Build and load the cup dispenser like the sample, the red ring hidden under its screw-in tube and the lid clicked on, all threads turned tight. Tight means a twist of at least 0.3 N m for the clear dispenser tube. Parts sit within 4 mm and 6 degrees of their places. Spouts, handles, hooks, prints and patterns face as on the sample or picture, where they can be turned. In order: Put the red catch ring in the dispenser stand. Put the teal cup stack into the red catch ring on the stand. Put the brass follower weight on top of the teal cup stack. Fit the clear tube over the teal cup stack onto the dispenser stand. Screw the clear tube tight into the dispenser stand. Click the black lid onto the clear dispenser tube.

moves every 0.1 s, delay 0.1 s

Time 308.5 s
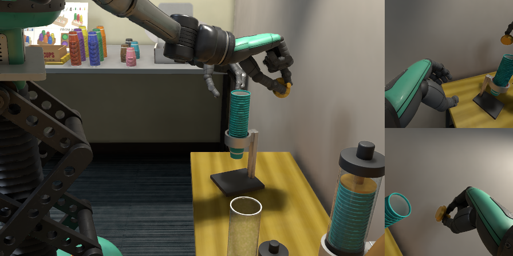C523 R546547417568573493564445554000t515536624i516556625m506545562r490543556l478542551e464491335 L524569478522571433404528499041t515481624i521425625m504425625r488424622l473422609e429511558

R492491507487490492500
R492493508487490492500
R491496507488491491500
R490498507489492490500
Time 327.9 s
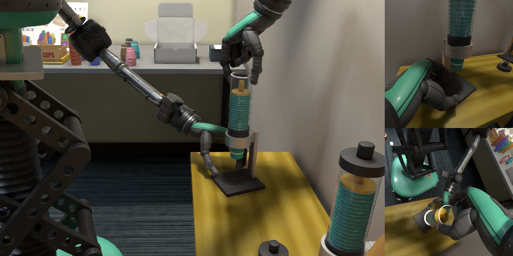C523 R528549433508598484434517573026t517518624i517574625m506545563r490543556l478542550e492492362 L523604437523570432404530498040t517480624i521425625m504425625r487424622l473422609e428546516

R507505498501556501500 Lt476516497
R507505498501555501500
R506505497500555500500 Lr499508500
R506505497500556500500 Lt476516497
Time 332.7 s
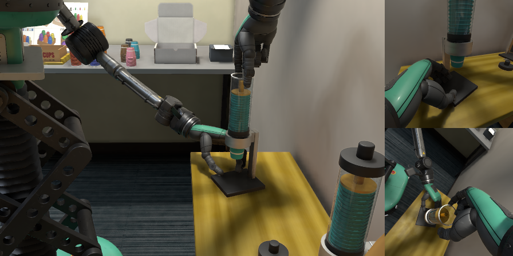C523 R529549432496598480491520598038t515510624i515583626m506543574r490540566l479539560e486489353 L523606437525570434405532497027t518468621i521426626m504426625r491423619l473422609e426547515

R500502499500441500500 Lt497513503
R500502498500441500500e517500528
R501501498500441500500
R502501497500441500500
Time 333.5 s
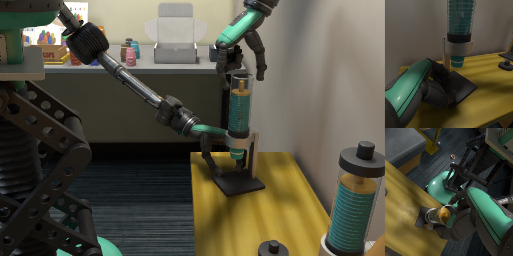C523 R528549432522598500406521475038t515510624i515583626m506543574r490540566l479539560e498489372 L523606437525570433405532498027t518468622i521426626m504426625r491423619l473422609e426548515

R503501498500465500500
R503502499500481500500
R503502499
hold
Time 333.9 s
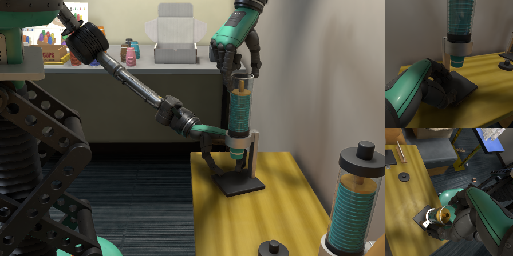C523 R528549432520597510424522439038t515510624i515583626m506543574r490540566l479539560e498488374 L523606437525570433405532498027t518468622i521426626m504426625r491423619l473422609e426547515

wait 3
R502502500
hold
hold
R502502499
hold
hold
Rt500506501i500495500
hold
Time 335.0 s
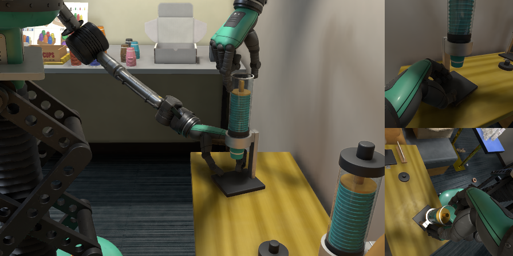C523 R528549432520597510424522439038t515510624i515583626m506543574r490540566l479539560e498488374 L523606437525570433405532498027t518468622i521426626m504426625r491423619l473422609e426547515

Rt500505500i500495500
Rt500503500i500495500
Rt500503500i500499500
Rt500499500i500499500
Rt501513498i502485498m500500499r500501498l500500499
Rt502527493i503471492m500500497r500500497l500500497
Rt503537488i505463487r500500497
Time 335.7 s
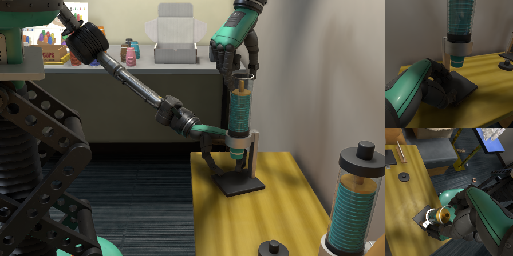C523 R528549432520597510424522439028t515517625i515577626m506543574r490540566l479539560e498488373 L523606437525570433405532498027t518468622i521426626m504426625r491423619l473422609e426547515

Rm500500497r500500497l501500497
R503501499500505500500t504538487i501462486m500500497r500500497
R503501499500515500500t511536488i493463485m500500497r500500497l501501498
R503501500500530500500t515535488m500500497r500500497l500500498
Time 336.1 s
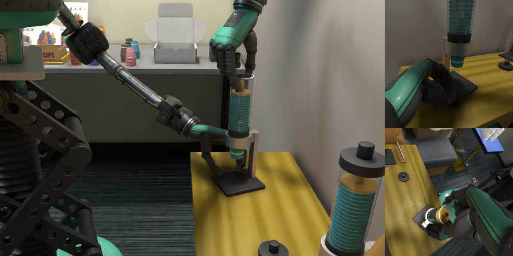C523 R528550432520597509423522440022t507521623i529573626m507543570r490540562l479539556e499488374 L523606437525570433405532498027t518468622i521426626m504426625r491423619l473422609e426547515

R502501502500543500500t516536487m500500497l500500498
R503501503500552500500t509538487i504463487m500500497r500501497l500500498e496502491
R504501502501556500500t502538487m500500497l500501498
R504501501501556500500
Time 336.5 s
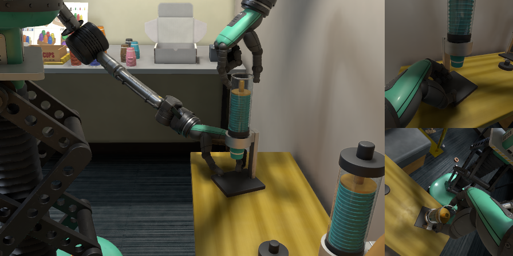C523 R528550432522598497403521487025t522519624i514574625m507544566r490540559l479540553e498490372 L523606437525570433405532498027t518468622i521426626m504426625r491423619l473422609e426547515

R504501500500556500500t498537487m500501498r499501499l500501499e489500478
R504501500500556500500e487497475
R505501500500556499500e486497475
R505501500500556499500m500501500r500501499l500501499e483498473
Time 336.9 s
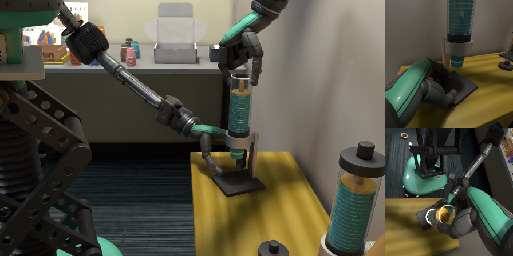C523 R528550433513598482422521559026t520519624i514575625m507544563r490541557l478541552e494490365 L523606437525570433405531498027t518468622i521426626m504426625r491423619l473422609e426547515

R505501500500556500500e482497474
R505501499500556500500t499537487i507463486r500501499
R505501499500556500500
R505501499499555500500
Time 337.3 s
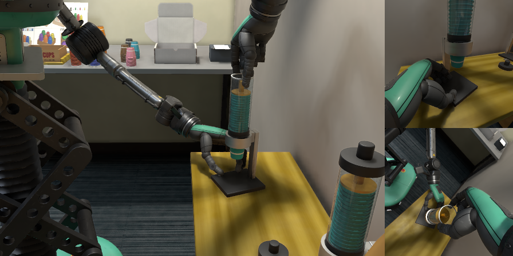C523 R529550432497598478485521597026t520519624i514575625m507545563r490542556l478542551e487489354 L523606437525570433405532498027t518468622i521426626m504426625r491423619l473422609e426547515

R504501499499555500500t498537487r500501500
R504501498499556501500
R504501498500556501500
R504502498499556501500e500496500
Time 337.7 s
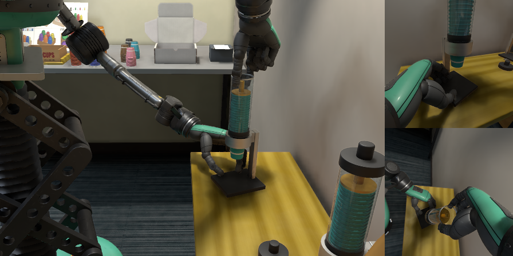C523 R529550432483598486556521580026t517519624i514575625m507545563r490543556l478542551e481488347 L523606437525570433405532498027t518468622i521426626m504426625r491423619l473422609e426547515

R504502497499556501500
R504501497499556501500
R503502497499556501500
R502502497499556501500
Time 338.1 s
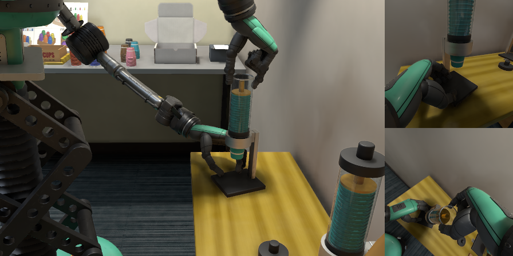C523 R529550432477597503596522519026t516519624i514574625m507545563r490543556l478542551e482488348 L523606437525570433405532498027t518468622i521426626m504426625r491423619l473422609e426548515

R502501497499556501500e520500523
R501501498499556501500t500538487
R501501498500556501500
R501502498500550501500
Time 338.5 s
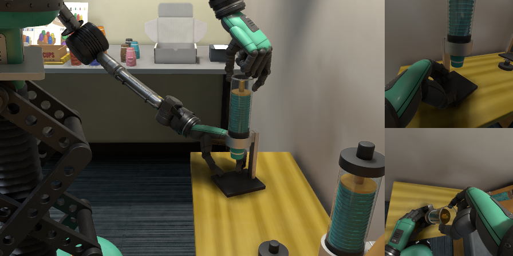C523 R529550432485597517582521447026t515518624i514574625m507545563r490543556l478542551e489488356 L523606437525570433405532498027t518468622i521426626m504426625r491423619l473422609e426547515

R501502499500540501500e513501520
R501501499500526501500
R501501499500512501500
hold
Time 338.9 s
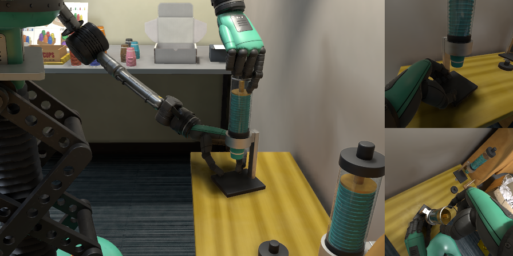C523 R529550432497598522541521411026t513519624i514575625m507545563r490543556l478542551e494489364 L523606437525570433405532498027t518468622i521426626m504426625r491423619l473422609e426548515

R502501499501500501500
hold
Rt502529492i505471491
R502501499501499501500t501510499i502490499
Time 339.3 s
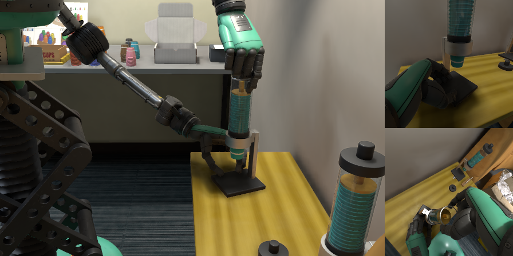C523 R529550432497597522538522410026t513519624i514575625m507545563r490543556l478542551e494489364 L523606437525570433405532498027t518468622i521426626m504426625r491423619l473422609e426548515

R502501499501498501500t500499500i500501500
R502501500501497501500
R502502500500496501500t499499500i499501500
R503502500500494500500t499498500i500501500
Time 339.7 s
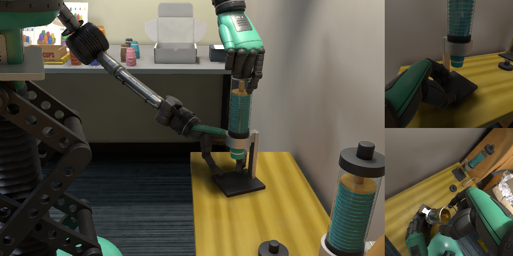C523 R528550432496597523540522411030t514516625i514577625m507545563r490543556l478542551e494489364 L523606437525570433405532498027t518468622i521426626m504426625r491423619l473422609e426548515

R503502499500492500500t499494500i500505500m500499502r500499501l500499501
R503501499501485500500t501492500i501510500m500499505r500500503l500500503
R503501499500475501500t501494500i501508500m500498507r500499504l500499503
R504501500500461501500t501498500i501502500m500499507r500499503l501498505
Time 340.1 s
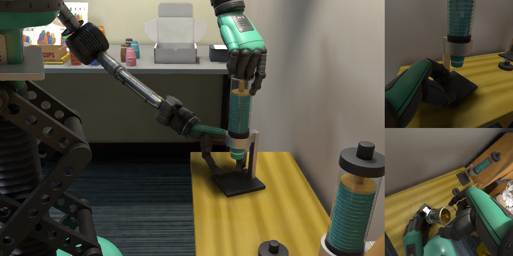C523 R528550432493597522554522419040t514510625i514585625m507544567r490543558l478542553e493489362 L523606437525570433405532498027t518468622i521426626m504426625r491423619l473422609e426548515

R505502500501450500500i501498500m500500506r500497504l501499503
R504502500501444500500r500498504l500500503e479494472
R504501501501442500500r500498503l500500502
R503500502501442500500r500500502
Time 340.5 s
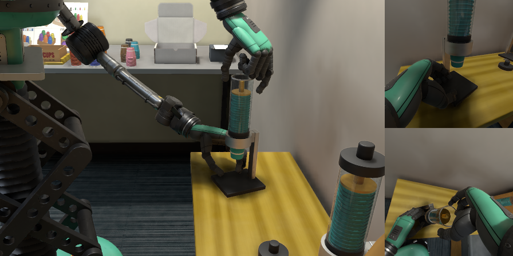C523 R529550432480597512593522472040t515509625i515584625m507544574r490540563l478540557e487488354 L523606437525570433405532498027t518468622i521426626m504426625r491423619l473422609e426548515

R503501502501442500500r500500502
R503502501501442500500l500500501
R503502501501442500500r500501501
R502501501501442500500t501501500
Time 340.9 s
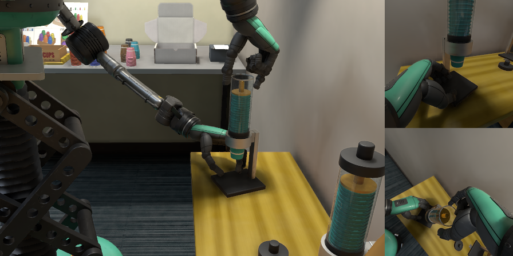C523 R529550432477597497589522539040t514509625i515584625m507544574r490540565l478540558e481488347 L523606437525570433405532498027t518468622i521426626m504426625r491423619l473422609e426548515

R502501502501442501500l501499501
R502501502501442501500e512499512
R501502501501442500500
R501501500501442500500
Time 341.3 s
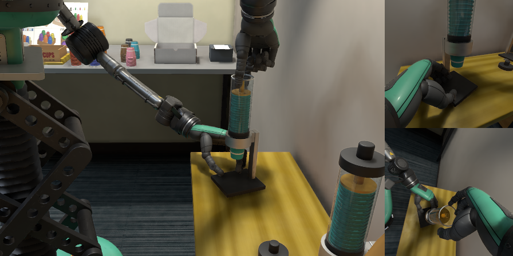C523 R529550432486597482534522591039t515510625i515584625m506544574r490540566l479539560e483488349 L523606437525570433405532498027t518468622i521426626m504426625r491423619l473422609e426548515

R500502500501441500500
R500501500501441500500
R500501499500442500500e519501527
R500502499500442500500
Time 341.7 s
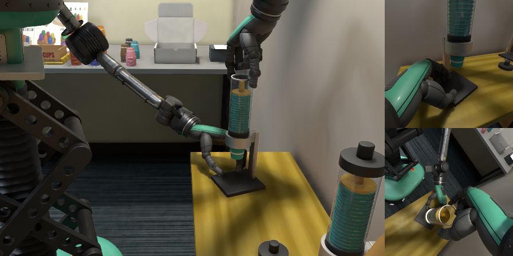C523 R528550432506598479450521584039t515510625i515584625m506544574r490540566l479539560e490490358 L523606437525570433405532498027t518468622i521426626m504426625r491423619l473422609e426547514

R501502498500442500500
R501502498500442501500e514499526
R502501497500444500500
R502501497500453500500
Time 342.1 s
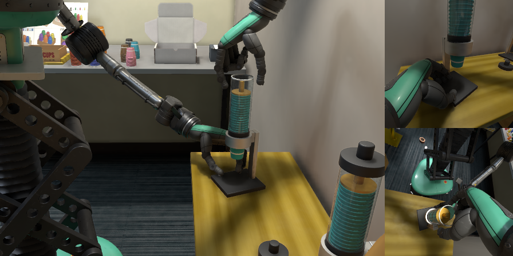C523 R528550432519598490405521522039t515510625i515584625m506544574r490540566l479539560e496490368 L523606437525570433405532498027t518468622i521426626m504426625r491423619l473422609e426547514

R502502498499465500500
R502502499499481500500
R503501499
R503501499
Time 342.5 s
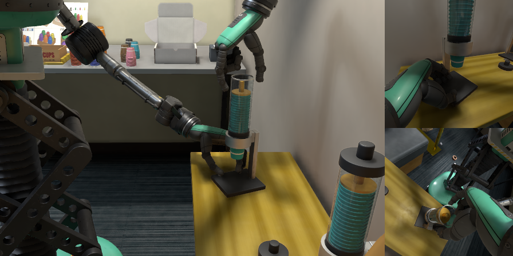C523 R528550432522597499404522481039t515510625i515584625m506544574r490540566l479539560e498490372 L523606437525570433405532498027t518468622i521426626m504426625r491423619l473422609e426547514

hold
hold
Rt500504500i500495500
hold
Rt500504500i500495500
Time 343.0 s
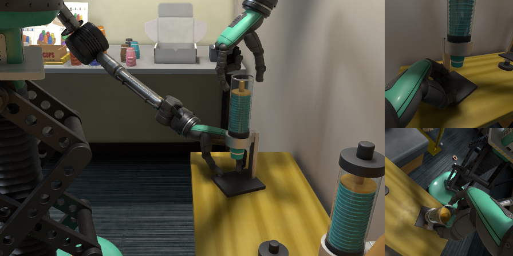C523 R528550432522597499404522482036t515512625i515581625m506544574r490540566l479539560e498490372 L523606437525570433405532498027t518468622i521426626m504426625r491423619l473422609e426547514

Rt500503500i500495500
Rt500503500i500495500
Rt500504500i499500500
Rt500504500i500501500
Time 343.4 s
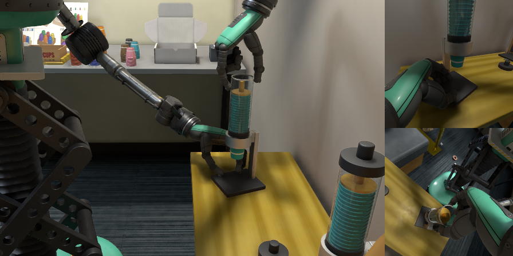C523 R528550432522597499404522482030t515516625i515577626m506544574r490540566l479539560e498490372 L523606437525570433405532498027t518468622i521426626m504426625r491423619l473422609e426547514

Rt500504500
Rt500505499i501493499
Rt501519496i502479496m500500498r500500498l500500498
Rt503532490i504467490m500500497r500500497
Rt503536488i505464488m500500497r500500497l501500497
R503501500500505501500t503537487i505463487m500500497r500500497
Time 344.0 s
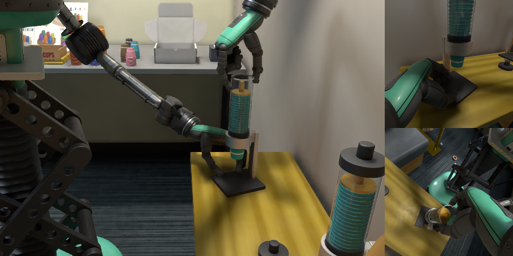C523 R528550432522598499404522482025t515520624i516576625m507544571r490540563l479539558e498490372 L523606437525570433405532498027t518468622i521426626m504426625r491423619l473422609e426547514

R503501500500516500500m500500497r500500497l501501497
R503502500500531500500t506537487m500500497r500500497e495498489
R503502501500546500500t507536487m500500497r500500497l500500498
R504502501500555500500t508537487m500500497r500501497l500500498
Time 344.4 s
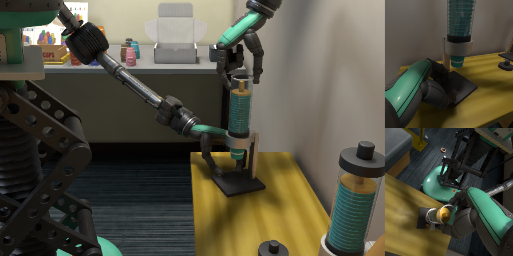C523 R528550432520598492403521510025t513520624i517575625m507544568r490540560l479540554e497490371 L523606437525570433405532498027t518468622i521426626m504426625r491423619l473422609e426547515

R504502501500558500500
R504502501500558499500m500500497l500501498e484498472
R504502500500558500500r499501498e483495472
R505502500500558500500
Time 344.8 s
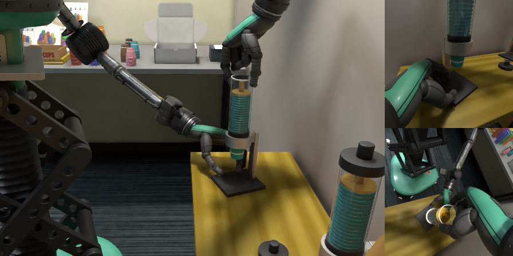C523 R528550432510598480432521570025t516520624i517575625m507544565r490541558l479540552e493490363 L523606437525570433405532498027t518468622i521426626m504426625r491423619l473422609e426548515

R505502500500558500500m500501499r500501499l500501499
R505502499500558500500
R504502499500558500500
R504502499499558500500
